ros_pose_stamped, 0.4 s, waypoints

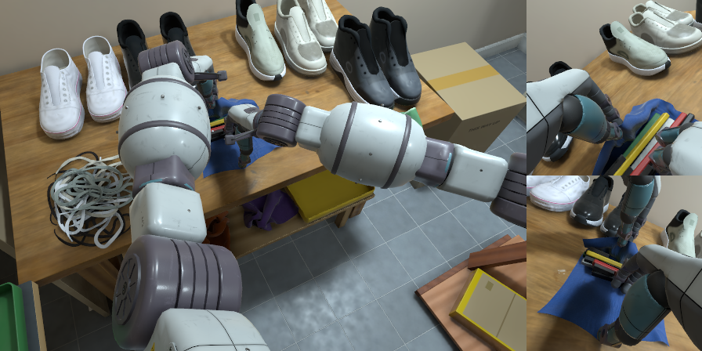R 844 24 783, 8 17 -98, 99 -13 6, 71, tips 22 11 154, 30 102 155, 6 103 155. L 976 40 837, 0 -15 -99, -91 41 -6, 0, tips 21 -52 154, 30 -68 155, 6 -62 155. Base. Camera 310 220 1495, 50 -25 -83, -43 -90 1
right_pose: {position: {x: 0.8437, y: 0.0242, z: 0.7832}, orientation: {x: -0.745, y: -0.660, z: -0.085, w: 0.037}}
right_gripper: {position: 0.0709}
right_thumb: {thumb_x: 0.0216, thumb_y: 0.0115, thumb_z: 0.1535}
right_index: {index_x: 0.0300, index_y: 0.1025, index_z: 0.1546}
right_middle: {middle_x: 0.0060, middle_y: 0.1031, middle_z: 0.1547}
left_pose: {position: {x: 0.9757, y: 0.0402, z: 0.8373}, orientation: {x: 0.539, y: -0.839, z: 0.065, w: 0.042}}
left_gripper: {position: 0.0000}
left_thumb: {thumb_x: 0.0214, thumb_y: -0.0520, thumb_z: 0.1545}
left_index: {index_x: 0.0299, index_y: -0.0676, index_z: 0.1553}
left_middle: {middle_x: 0.0056, middle_y: -0.0616, middle_z: 0.1548}
base: {forward: 0.0000, left: 0.0000, turn_left: 0.000}

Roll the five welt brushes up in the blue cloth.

right_pose: {position: {x: 0.8429, y: 0.0189, z: 0.8134}, orientation: {x: -0.744, y: -0.662, z: -0.088, w: 0.034}}
right_gripper: {position: 0.0465}
right_thumb: {thumb_x: 0.0216, thumb_y: 0.0240, thumb_z: 0.1536}
right_index: {index_x: 0.0300, index_y: 0.0878, index_z: 0.1546}
right_middle: {middle_x: 0.0060, middle_y: 0.0884, middle_z: 0.1547}
left_pose: {position: {x: 0.9759, y: 0.0403, z: 0.8366}, orientation: {x: 0.539, y: -0.839, z: 0.065, w: 0.042}}
left_thumb: {thumb_x: 0.0234, thumb_y: -0.0711, thumb_z: 0.1479}
left_index: {index_x: 0.0292, index_y: -0.0551, index_z: 0.1505}
left_middle: {middle_x: 0.0067, middle_y: -0.0560, middle_z: 0.1517}
